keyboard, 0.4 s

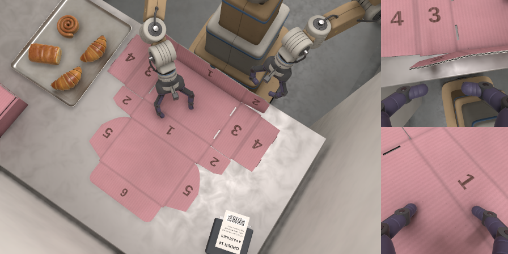R -57 1341 354, 15 84 -52, -96 -1 -29, 84, tips 0 -51 146, 0 50 147. L 231 1308 415, -28 91 -30, -77 -2 64, 44, tips 0 31 130, 0 -30 130. Base. Camera 1360, -1 98 22, 100 1 0

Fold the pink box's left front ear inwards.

R> x15 L> a11 f21 s21 e2
